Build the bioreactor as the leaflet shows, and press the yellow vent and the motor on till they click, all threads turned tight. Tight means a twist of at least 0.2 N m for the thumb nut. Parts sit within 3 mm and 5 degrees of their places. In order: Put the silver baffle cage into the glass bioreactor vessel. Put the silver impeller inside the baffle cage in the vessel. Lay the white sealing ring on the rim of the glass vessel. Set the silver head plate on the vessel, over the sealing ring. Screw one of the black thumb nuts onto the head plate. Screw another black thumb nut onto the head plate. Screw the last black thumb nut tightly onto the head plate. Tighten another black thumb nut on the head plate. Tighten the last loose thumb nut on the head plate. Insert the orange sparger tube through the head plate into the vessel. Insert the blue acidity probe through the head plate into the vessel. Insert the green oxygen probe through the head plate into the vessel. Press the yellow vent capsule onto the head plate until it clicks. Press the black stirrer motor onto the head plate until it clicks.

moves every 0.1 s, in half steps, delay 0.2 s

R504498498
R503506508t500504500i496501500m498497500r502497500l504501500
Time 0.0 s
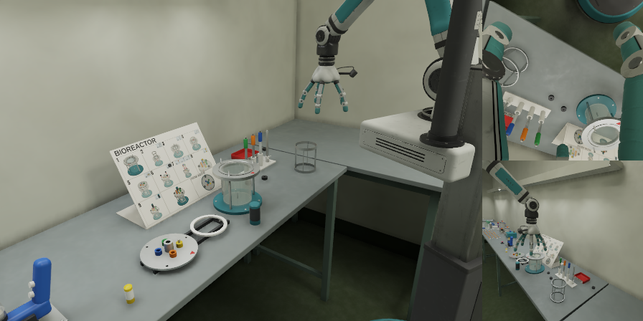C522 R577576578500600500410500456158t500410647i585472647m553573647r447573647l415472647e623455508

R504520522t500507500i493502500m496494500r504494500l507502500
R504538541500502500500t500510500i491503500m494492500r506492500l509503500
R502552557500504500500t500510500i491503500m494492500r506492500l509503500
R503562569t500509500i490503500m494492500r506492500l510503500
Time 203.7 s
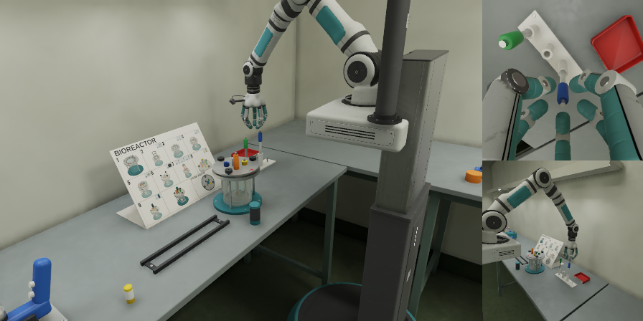C522 R511611636500600500566500575035t500475646i525492647m515521647r485521647l475492647e559476582

hold
hold
R520508502i499500499m499499499r501499499l501501499
R536520506t500504498i494502497m496494497r504494497l506502497
R537524508t500501500i499500500m499499500r500499500l501501500
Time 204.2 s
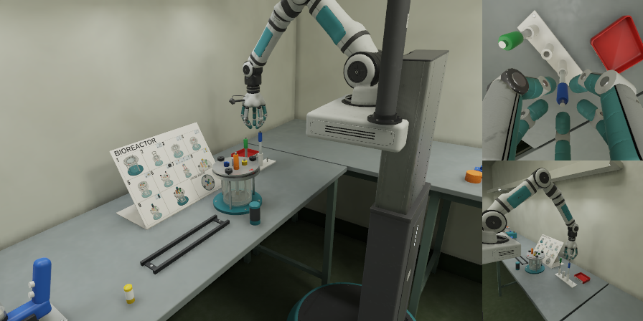C522 R512611636500600500566500575035t500475646i525492646m515521647r485521646l476492647e560476583

R527524507t500501499i498501499m499498499r501498499l502501499
R514526501t500505498i493502497m496494497r504494497l507502497
R506528499t500510496i486505493m491488493r509488493l515504493
R504526498t500510496i486504493m491488493r508488493l514504493
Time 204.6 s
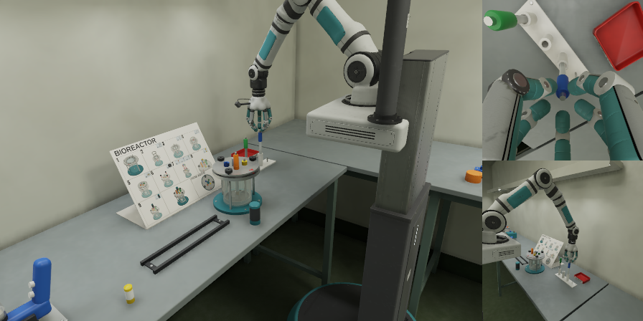C522 R518616637500600500566500575029t500476645i522493645m513518645r487518645l478493645e560477586

R502522500t500495503i507498504m505507504r495506504l493498504
R502514500i511496506r492511506l488497506
Rt500490505i513496507m508512507r492512507l487496507
R502502500t500496502i506498503m504505503r497505503l494498503
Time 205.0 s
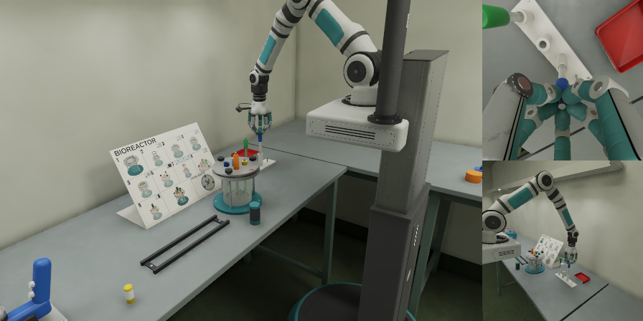C522 R518621637500600500566500575018t500481644i516495643m510513643r490513643l484495643e559480587

Rt500499500i501500500m501501500l499500500
Rt500501499m499499499r501499499
Rr501499499
hold
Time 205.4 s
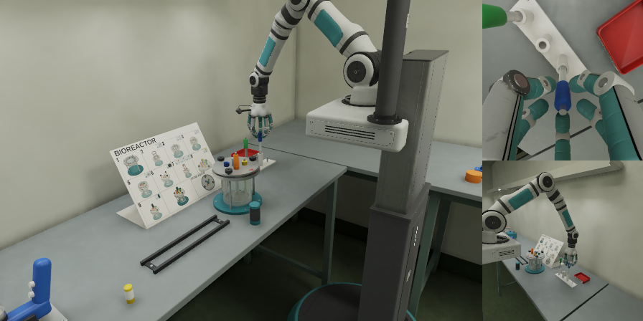C522 R518622637500600500566500575034t500475647i524492647m515520647r485521647l476492647e559480587

hold
Rt500502500i498501500m498498500r501498500l503501500
Rt500504500i496501500m497496500r503496500l505501500
Rt500504500m497496500
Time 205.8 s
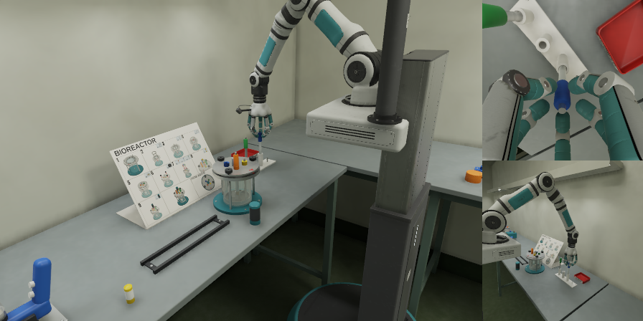C522 R518622637500600500566500575032t500476646i523493646m514520647r486520646l477493647e559480587

Rt500504500i496501500m497496500r503496500l505501500
Rt500504500i496501500m497496500r503496500l505502500
Rt500504500i496502500m497496500r503496500l505502500
Rt500504500i496502500m497495500r503496500l505502500
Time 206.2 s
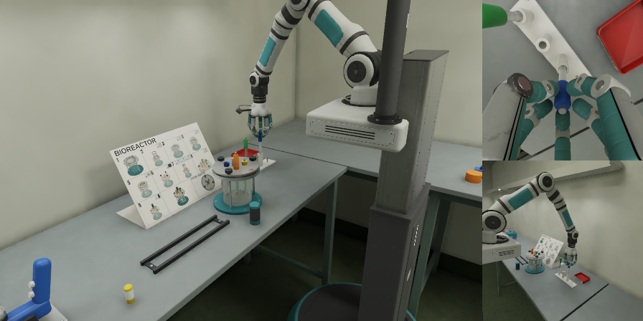C522 R518622637500600500566500575023t500480646i519494646m511516647r489516647l482494647e559480587

Rt500504500i495502500m498497500r503496500l506502500
Rt500499500i497501500m500499499r500499499l501500499
Rt500504497i494502496m495493495r504494496l508502495
Rt500509495i487504492m491487491r508488492l514505491
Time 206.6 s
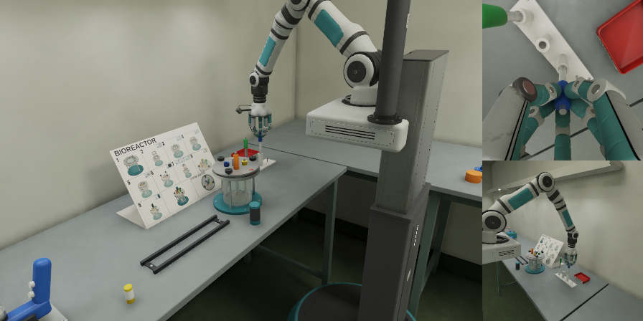C522 R518622637500600500566500575016t500484647i516495647m509513648r491513648l485495648e559480587

Rt500514492i483506488m488483488r512485488l519507487
R502492500t500513493r511486489
R502476498l518506488
R502458498i483505490l518506489
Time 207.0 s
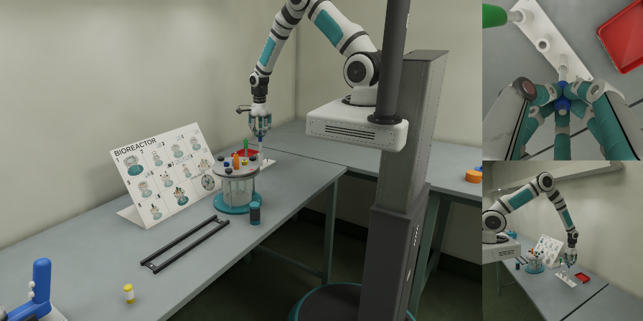C522 R518622637500600500566500575013t500485646i515495646m509512647r492511646l487496647e559480587

R502444498
R502436500
R502432498
R497426488
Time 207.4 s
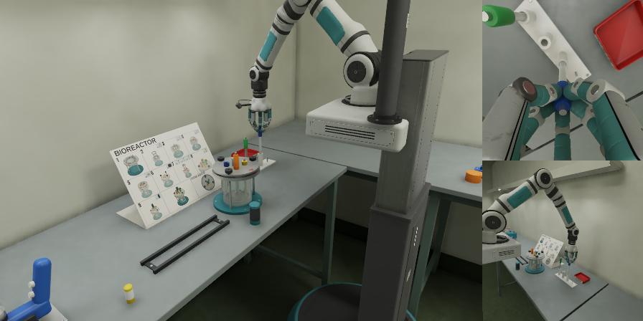C522 R518615637500600500566500575013t500485646i514495646m509512647r492511646l487496646e561476584

R488420465
R478418443500502502500
R473418431
R472420425500502500500
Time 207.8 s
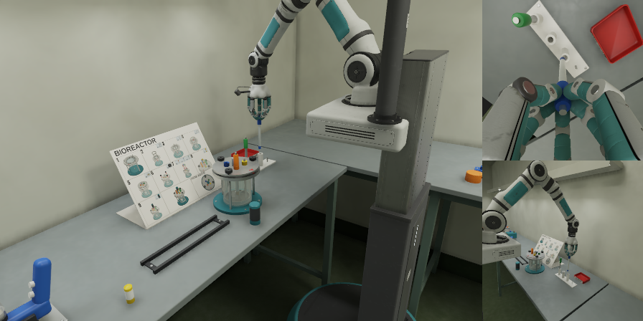C522 R517599634500600500566500575013t500485646i514495646m509512647r492511646l487496646e566468576

R470424423500504500500
R468436418
R465456410498504500500
R462474402498504500500
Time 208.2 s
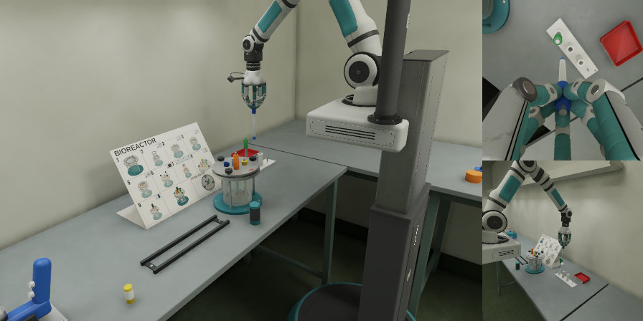C522 R510582618499600501568500574013t500485646i514495646m509512647r492511646l487496646e572459562

R460484399498504500500
R460488397498504500500
R460490397500504500500
R462488398500504502500
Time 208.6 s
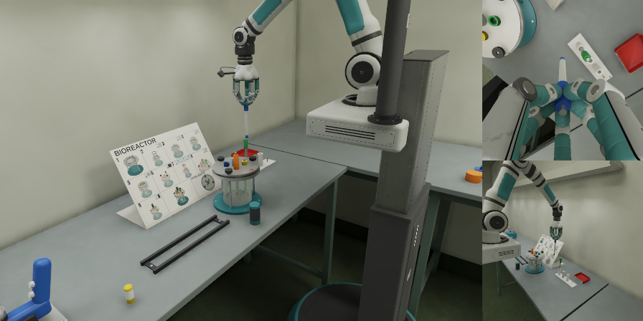C522 R500575595500600501570500572013t500485646i514495646m509512647r492511646l487496646e574455551

R462488398498504502500
R462490400498504500500
R462490402498504500500
R465492408498504502500i483505489m488485489l518505489
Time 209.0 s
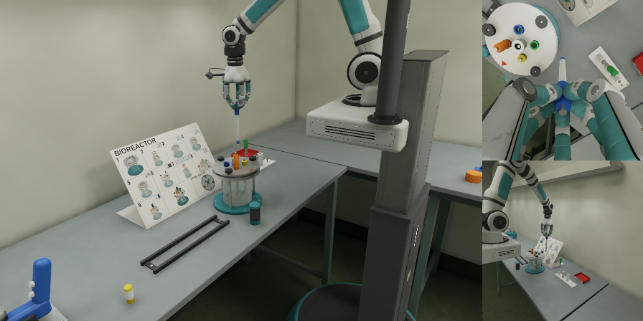C522 R492573575500600501572499570013t500485646i514495646m509512647r492511646l487496646e573455545

R472496423
R480506442500502500500
R489520469
R497524490
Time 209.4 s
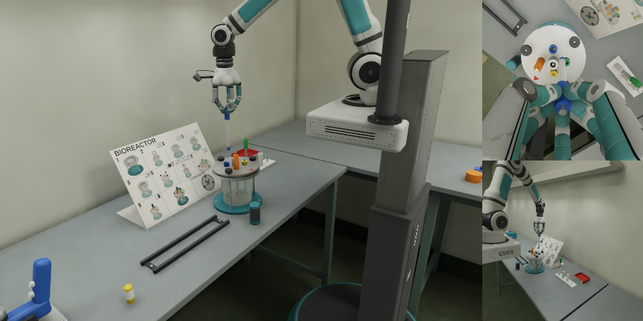C522 R484572554500600501574500568013t500485646i514495646m508512647r492511646l487496646e569456540

R502514500498500502500
R502502500
R504498500
hold
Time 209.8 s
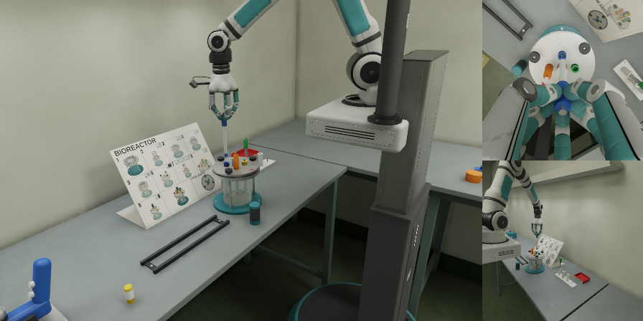C522 R482576551500600501574500567013t500485646i514495646m508512647r492511646l487496646e567457540

R504500500
R504506500500500498500
R504516500
R502532500
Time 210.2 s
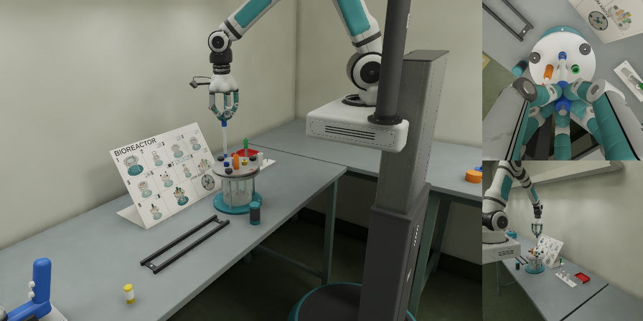C522 R482577551500600501574500567013t500485646i514495646m508512647r492511646l487496646e567457540

R502546500
R502556500
R504560500
R504560500
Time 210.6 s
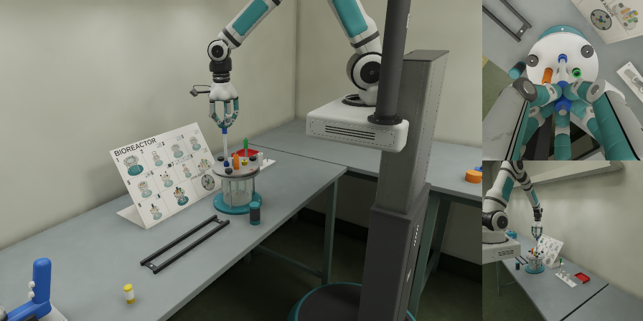C522 R482585551501600501574499567013t500485646i514495646m508512647r492511646l487496646e562459540

R504558500
R504558500
R504556500
R504548500
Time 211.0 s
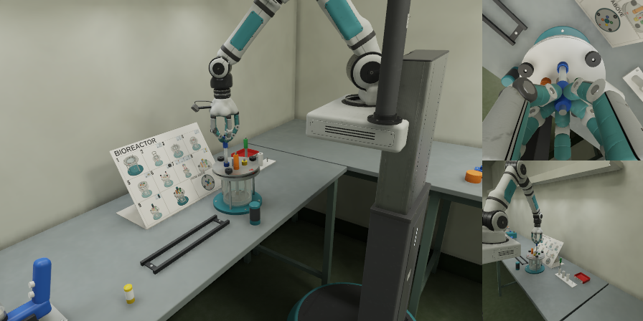C522 R482599551501600501574499567013t500485646i514495646m508512647r492511646l487496646e555463541

R504538500
R504526500r511487490
R502518502
R502514500
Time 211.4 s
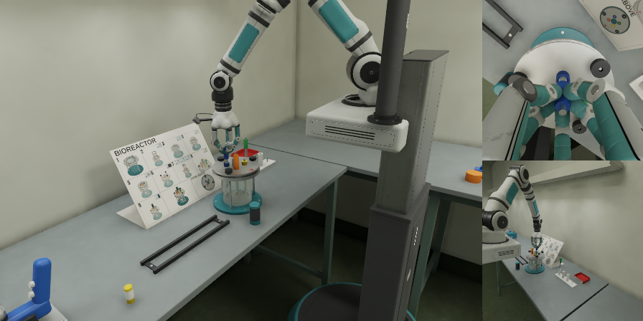C522 R482609551501600501574499567013t500485646i514495646m508512647r492511646l487496646e548468542

R504512500
hold
hold
Rt500510494i485504491m490487491r510489492l515504491
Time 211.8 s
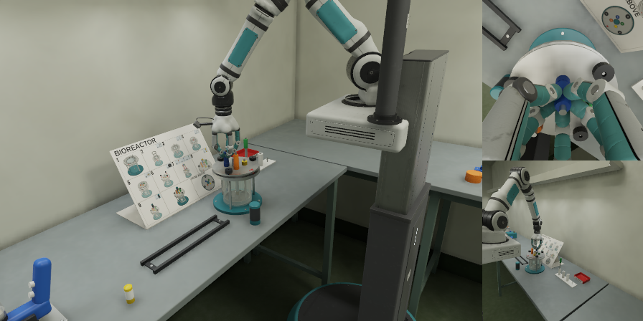C522 R482612551501600501574499567013t500485646i514495646m508512647r492511646l487496646e545470543

R502496500t500504498i494502497m496494497r504495497l507502497
R502494500t500499500i501500500m500501500r499500500l499500500
R502490500
R504476500m500501499r500501499
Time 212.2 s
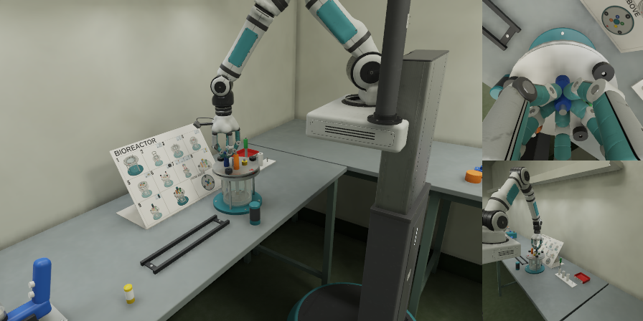C522 R482612551501600501574499567014t500484646i515495646m509512647r492512647l486495647e545470543

R504462504t500500499i500500499m500500499r500501499l500500499
R508452523498502500500t500498499i502499499m501501499r499502499l498499499
R511450547498504500500t500493500i506498500m504506500r496506500l493497500
R516474578500506500500t500490501i509497501m506508500r495508501l489496500
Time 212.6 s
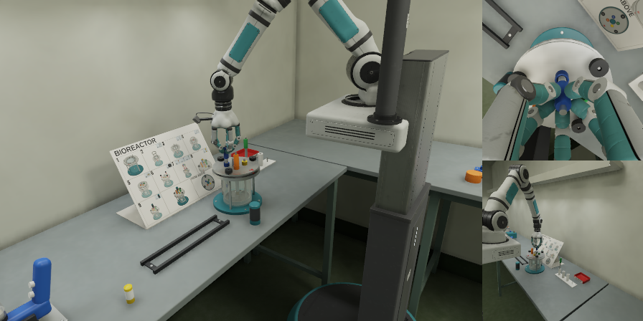C522 R482606552500600501574499567018t500483646i516495646m510514647r490513646l485495647e548467542

R519502605500506500500t500493500i507498501l492498499
R520516615500508500500t500496500m503503500l495499499
R520518615500508500500t500501500l499500500
R523516613502508500500t500502500l501501500
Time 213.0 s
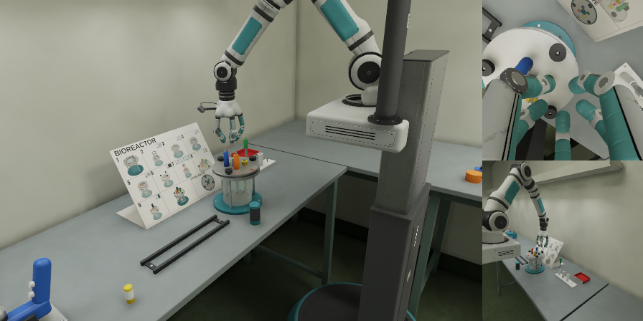C522 R485603570500600499577500564036t500472647i524492647m515521646r486520647l474491646e552465549

R523516613502508500500
R521516607502508500500l501500500
R520516601502506500500
R517514586500506500500
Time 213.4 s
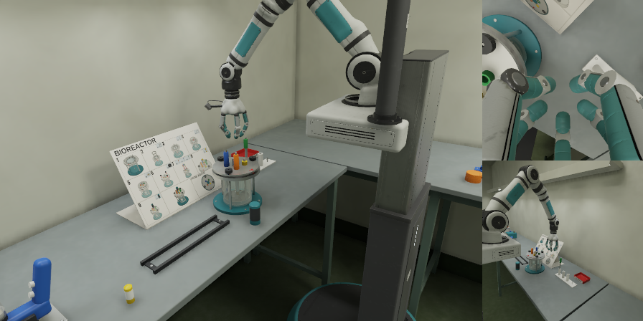C522 R490607594500600499581500559036t500474647i525492647m515521646r485521647l474492646e551469560

R515510572500506500500
R512506558
R510504541502502500500
R506502523
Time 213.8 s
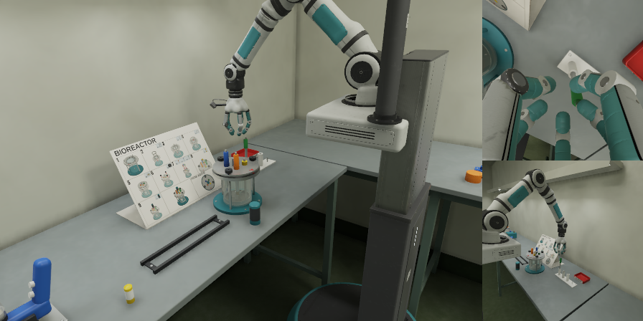C522 R493610612501600499583500555036t500474647i525492647m515521646r485521647l475492646e551474570

hold
hold
hold
R522508498t500502500i498500500m499498500r501498499l502501500
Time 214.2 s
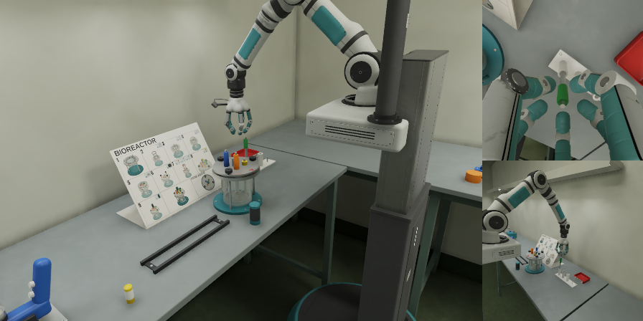C522 R493611616500600500584500555036t500474647i525492647m515521646r485521647l475492646e551476573

R540518498t500504499i495501498m497496499r503495498l504502499
R540522498500502502500t500501500i499500500m499500500r501499500l501500500
R528522499t500501499i498501499m499499499r501498499l502501499
R516526500t500499501i501500501m500501501r499501501l500500501
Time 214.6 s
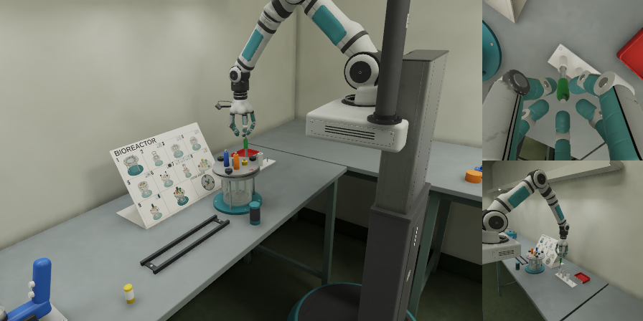C522 R498613616500600500584500555031t500476646i522493646m514519646r487519646l477493646e552475574

R508528499
R504526500
R504522500
R504514500
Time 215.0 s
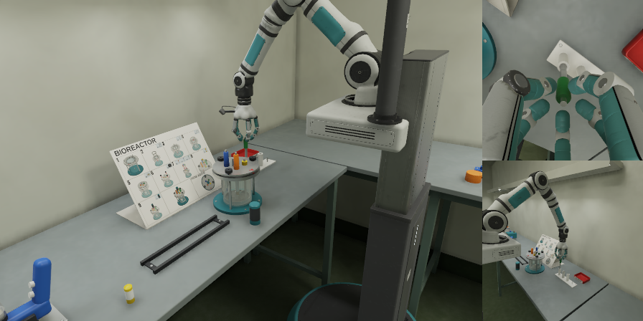C522 R501619616500600500584500554032t500476647i523493647m514520647r486519647l477493647e551477576

hold
hold
hold
Rt500505500i496501500m498496500r502497500l504501500
Rt500506500i495501500m497495500r503496500l505502500
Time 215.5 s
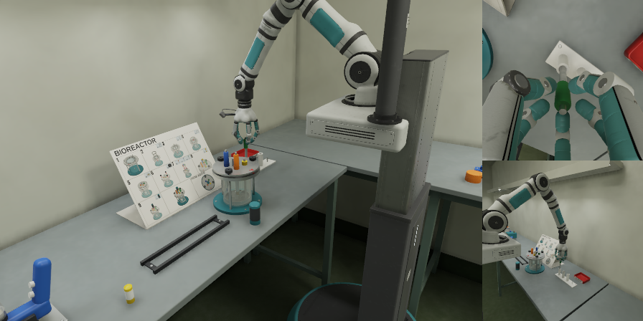C522 R501622616500600500584500554032t500476647i523493647m514520647r486519647l477493647e550479577

Rt500506500i495502500m497495500r503495500l506502500
Rt500506500i495502500m496495500r503495500l506502500
Rt500506500i495502500m496495500r503495500l506502500
Rt500506499i494502499m496495499r504495499l506502499
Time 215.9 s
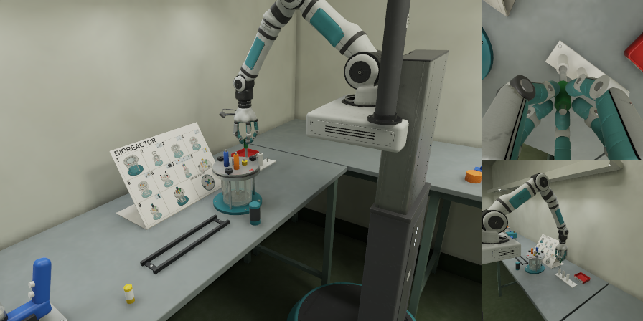C522 R501622616500600500584500554021t500482647i519494647m511515647r489515647l482494647e550479577

Rt500501499i494502499m499498499r503497499l506502499
Rt500505497i495501497m496494496r504495497l506502497
Rt500510495i489503493m492488492r508489493l512504493
Rt500514492i483506488m488483488r511484488l518506488
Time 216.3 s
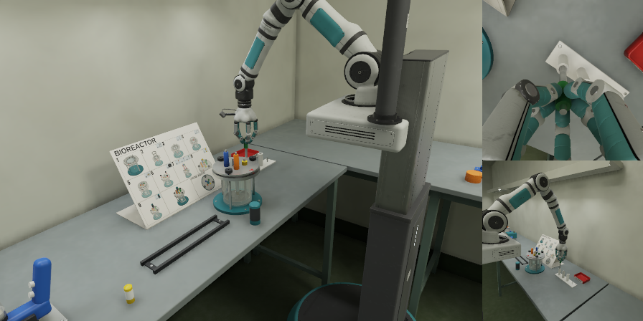C522 R501622616500600500584500554016t500485647i515495648m510513648r491513648l486496648e550479577

R502490500t500514492i482506488m487483487r512484487l519506487
R502474500i482506489r511484488l518506488
R502458500
R504448498
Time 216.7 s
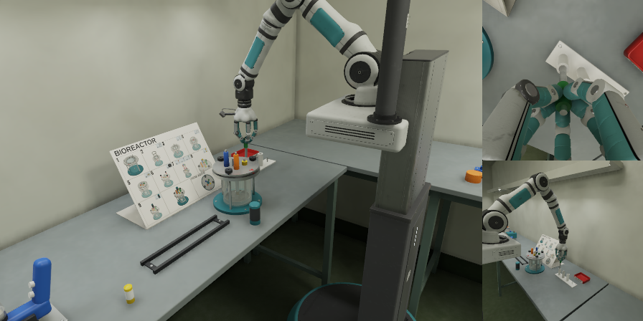C522 R501620616500600500584500554013t500486647i514495646m509512647r491512647l487496647e551477576

R502440500
R502436500
R502428500
R502416500
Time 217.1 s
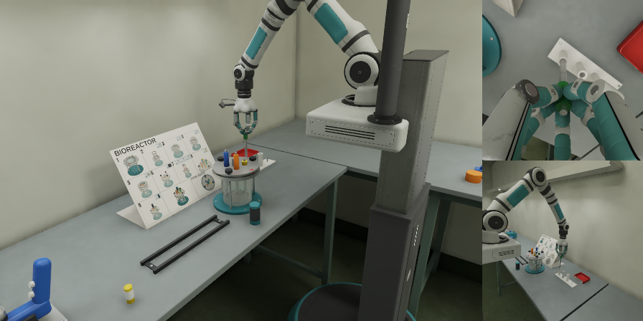C522 R501610616500600500584500554013t500486647i514495646m509512647r491512647l487496647e555473573

R502406500
R504400500
R504400500
R502404500
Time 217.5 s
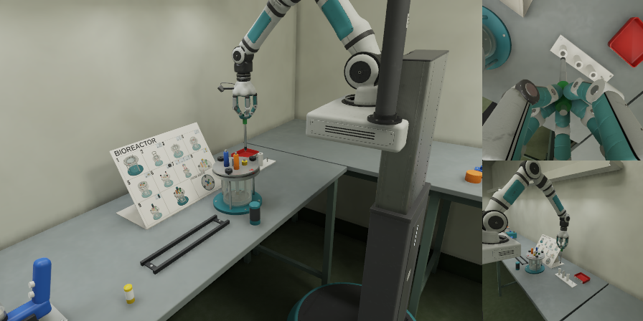C522 R501591616500600500584500554013t500486647i514495646m509512647r491512647l487496647e562465567

R502414500
R502426500
R502440500
R504454500502500500500
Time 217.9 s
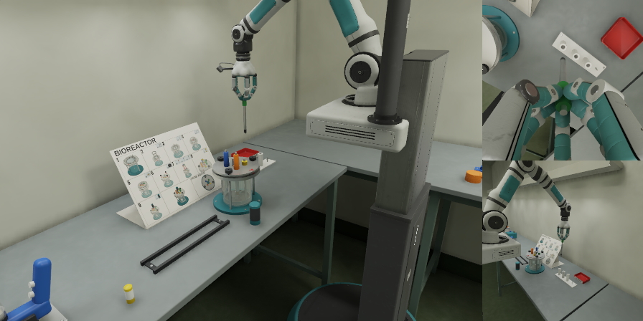C522 R501572616500600500584500554013t500486647i514495646m509512647r491512647l487496647e570459561

R504472500
R502486500500500500500
hold
hold
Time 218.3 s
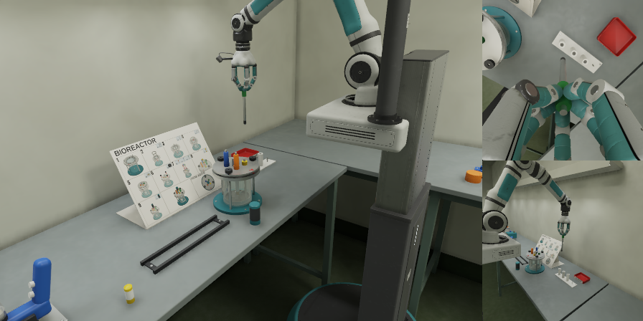C522 R501564616500600501584500554013t500486647i514495646m509512647r491512647l487496647e573457558

hold
B499502500
R504498500 B496507499
B492516499
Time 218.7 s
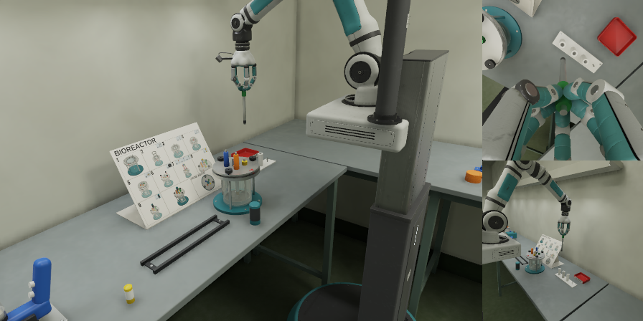C522 R501564616500600501584500554013t500486647i514495646m509512647r491512647l487496647e573457558

Ri483507489m488483488 B488524499
B484531498
B481537497
B479542497
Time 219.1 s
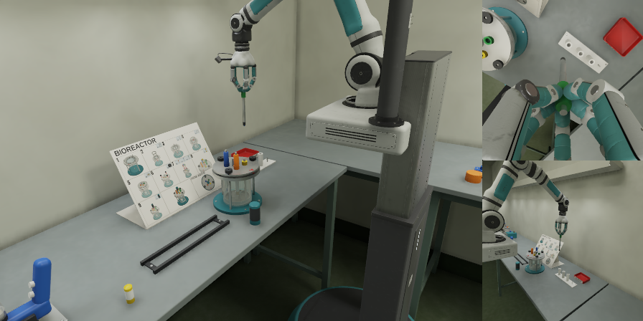C522 R500564606500600500584500554013t500486647i515496646m509512647r491512647l487496647e572457547

B477545497
B476547497
B476548497
B477546497
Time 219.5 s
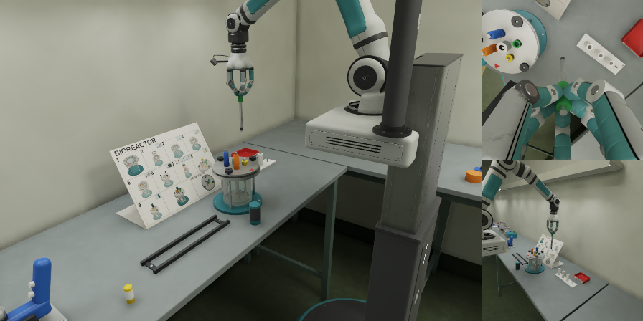C522 R497564589500600500585500553013t500486647i515496646m509512647r491512647l487496647e569457532

B478543497
B480539498
B483534498
B487527498
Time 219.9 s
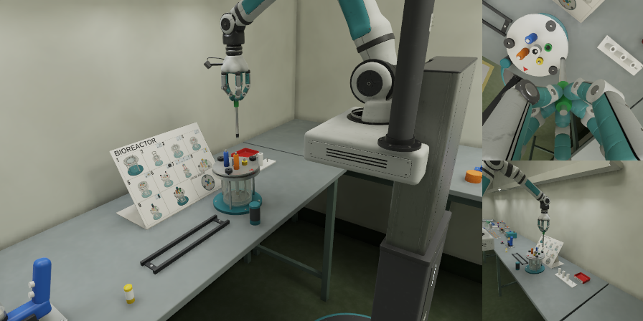C522 R492564565500600501585500552013t500486647i515496646m509512647r491512647l487496647e563457506

B490520499
B494512500
hold
hold
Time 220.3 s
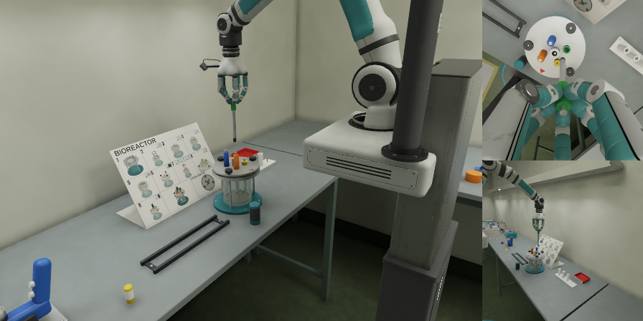C522 R491564556500600501585500552013t500486647i515496646m509512647r491512647l487496647e562457497

R501512510500506500500 B500500500
R500524516500514500500
R498538518500516500500
R500546518500516500500
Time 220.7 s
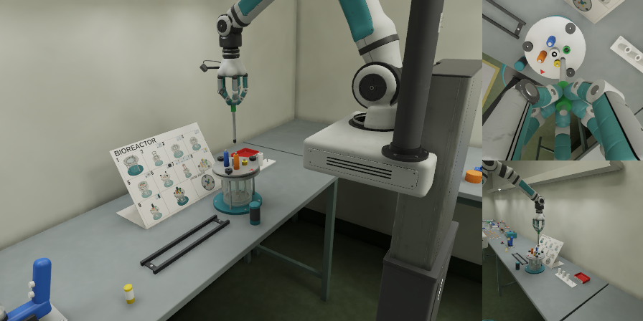C522 R491566558500600500587500549013t500486647i515496646m509512647r491512647l487496647e561458497

R501544514500510500500
R503532506500504502500
R504516500500502502500t501513493l517507488
hold
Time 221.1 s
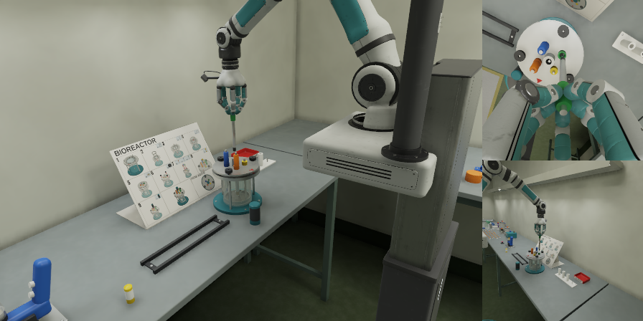C522 R490575561500600500591500541013t500486647i515496646m509512647r491512647l487496647e556461501

hold
hold
R502502500
R500508498500500498500
R502522496
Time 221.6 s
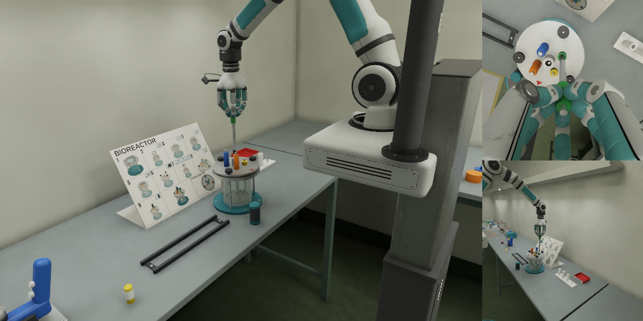C522 R490576560500600500591500540013t500486647i515496646m509512647r491512647l487496646e556461502

R502538498
R502552500
R502558500
R504562500
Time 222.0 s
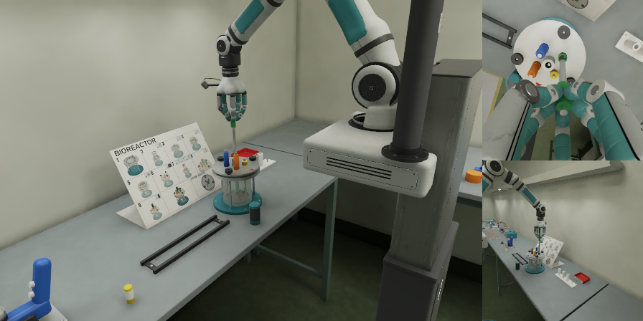C522 R490582560501600500591499540013t500486647i515496646m509512647r491512647l487496646e553463504

R504560500
R504560500
R504560498
R504554498
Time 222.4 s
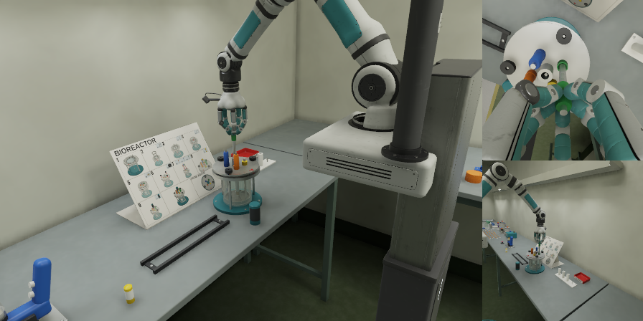C522 R490595560501600500591499540013t500486647i515496646m509512647r491512647l487496646e548468508

R502544500
R502530500
R502520500
R504516498
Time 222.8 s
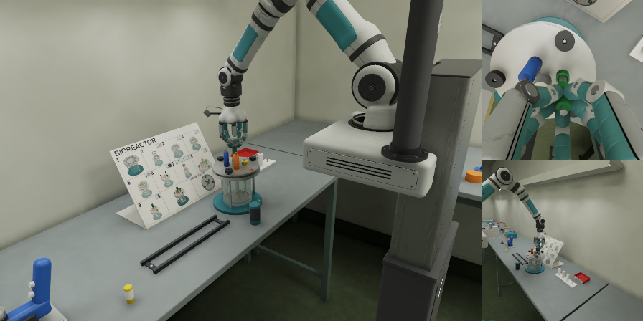C522 R490607560501600500591499540013t500486647i515496646m509512647r491512647l487496646e544473512

R504514500
R502506500
R502500500
hold
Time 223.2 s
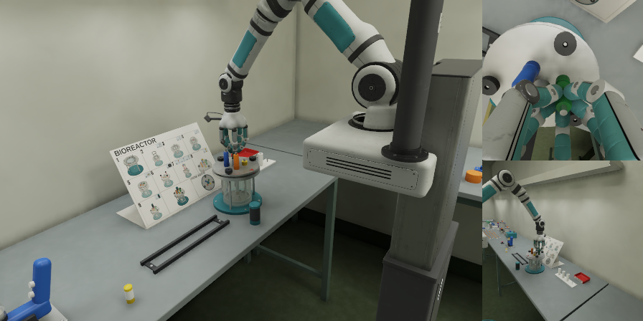C522 R490612560501600500591499540013t500486647i515496646m509512647r491512647l487496646e542475514

hold
hold
hold
Rt501511494i486506492m489485490r509486490l515506491
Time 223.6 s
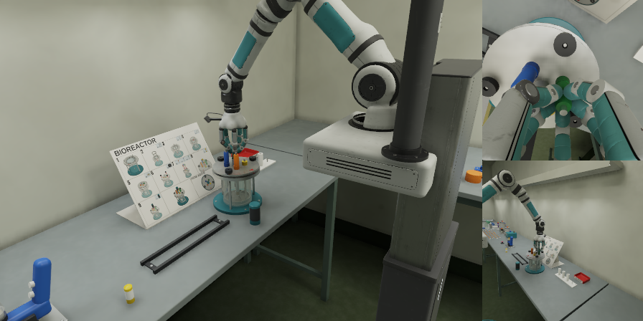C522 R490612560501600500591499540013t500486647i515496646m509512647r491512647l487496646e542475514

R502496500t500505498i494503497m495494496r504494496l506503497
R502494500t500499500i500499500m501500500r500501500l499500500
R502490500
R502474498i501500499m500500499r500500499
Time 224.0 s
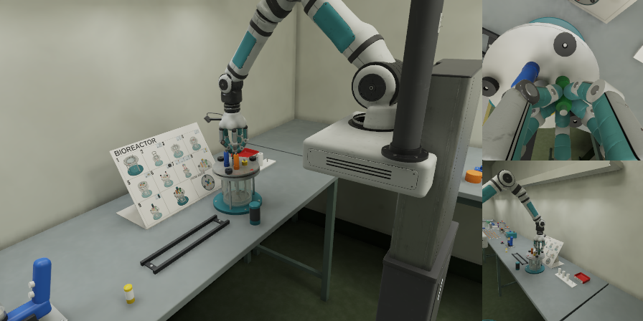C522 R490612560501600500591499540014t500486647i515496647m509513647r491512647l486496647e542475514

R501458494t500499499m500500499r500500499l500500499
R489446473t500498499i502500499m501502499r499501499l498499499
R473446447500498500500t500494500i506498500m503505500r496504500l494498500
R456470417500496500500t500491500i509497500m505507499r494507500l491497500
